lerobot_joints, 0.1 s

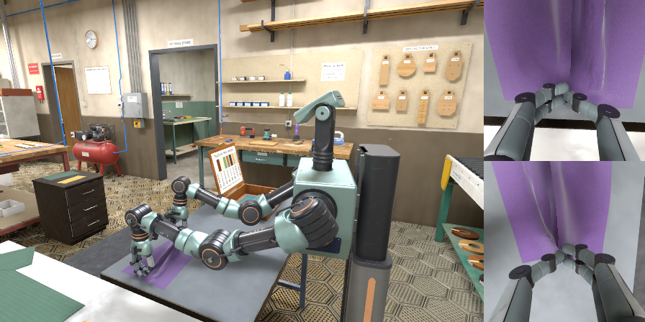R joints 51 -18 65 -5 -111 23, 635 -53 856, 7 14 -99, 98 -19 4, 0, tips 0 -8 144, 12 5 145, -12 5 145. L joints 56 -9 50 -5 -105 -5, 666 147 814, 2 -1 -100, -98 19 -2, 0, tips 0 6 142, 12 -2 143, -12 -7 144. Torso joints 594. Base. Camera 79 882 1458, 26 -93 -24, -96 -27 0
{"right_j1.pos": 50.9, "right_j2.pos": -18.3, "right_j3.pos": 64.7, "right_j4.pos": -4.9, "right_j5.pos": -110.9, "right_j6.pos": 22.9, "right_grip.pos": 0, "right_thumb_x.pos": 0.0, "right_thumb_y.pos": -8.3, "right_thumb_z.pos": 143.5, "right_index_x.pos": 11.5, "right_index_y.pos": 5.3, "right_index_z.pos": 145.0, "right_middle_x.pos": -11.5, "right_middle_y.pos": 5.0, "right_middle_z.pos": 145.0, "left_j1.pos": 55.8, "left_j2.pos": -9.3, "left_j3.pos": 50.2, "left_j4.pos": -4.9, "left_j5.pos": -104.7, "left_j6.pos": -4.9, "left_grip.pos": 0, "left_thumb_x.pos": 0.0, "left_thumb_y.pos": 6.5, "left_thumb_z.pos": 141.8, "left_index_x.pos": 11.5, "left_index_y.pos": -1.9, "left_index_z.pos": 143.1, "left_middle_x.pos": -11.5, "left_middle_y.pos": -6.8, "left_middle_z.pos": 143.8, "t1.pos": 594.2, "forward.pos": 0.0, "left.pos": 0.0, "turn_left.pos": 0.0}

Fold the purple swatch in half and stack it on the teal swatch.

{"right_j1.pos": 50.9, "right_j2.pos": -18.3, "right_j3.pos": 64.6, "right_j4.pos": -4.9, "right_j5.pos": -110.9, "right_j6.pos": 22.9, "right_grip.pos": 0, "right_thumb_x.pos": 0.0, "right_thumb_y.pos": 0.1, "right_thumb_z.pos": 139.6, "right_index_x.pos": 11.5, "right_index_y.pos": -1.1, "right_index_z.pos": 142.1, "right_middle_x.pos": -11.5, "right_middle_y.pos": -1.7, "right_middle_z.pos": 142.0, "left_j1.pos": 55.6, "left_j2.pos": -9.2, "left_j3.pos": 49.9, "left_j4.pos": -4.8, "left_j5.pos": -104.8, "left_j6.pos": -4.9, "left_grip.pos": 0, "left_thumb_x.pos": 0.0, "left_thumb_y.pos": 1.6, "left_thumb_z.pos": 139.8, "left_index_x.pos": 11.5, "left_index_y.pos": -0.1, "left_index_z.pos": 142.2, "left_middle_x.pos": -11.5, "left_middle_y.pos": -1.8, "left_middle_z.pos": 142.7, "t1.pos": 593.9, "forward.pos": -0.1, "left.pos": 0.0, "turn_left.pos": 0.0}
